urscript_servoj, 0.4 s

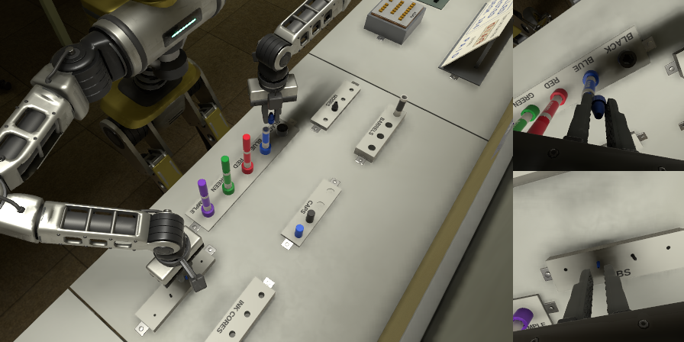R joints 92 75 -112 113 -97 72 -141, 370 -348 64, 0 0 -100, -1 -100 0, 16. L joints 98 30 -103 128 -90 79 53, 299 73 137, 0 0 -100, 69 72 0, 18. Torso joints 363. Base. Camera 667 -479 906, -33 43 -84, 80 60 0
servoj([1.6123, 1.3075, -1.9461, 1.9701, -1.6921, 1.2612, -2.4541]) # right
rq_move(218) # right
servoj([1.7130, 0.5315, -1.7908, 2.2424, -1.5668, 1.3808, 0.9315]) # left
rq_move(213) # left
set_torso([0.363])
set_base([0.000, 0.000, 0.0000])

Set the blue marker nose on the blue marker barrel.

servoj([1.6122, 1.3079, -1.9462, 1.9708, -1.6921, 1.2614, -2.4531]) # right
servoj([1.7033, 0.4698, -1.7797, 2.2214, -1.5650, 1.3842, 1.1683]) # left
rq_move(222) # left
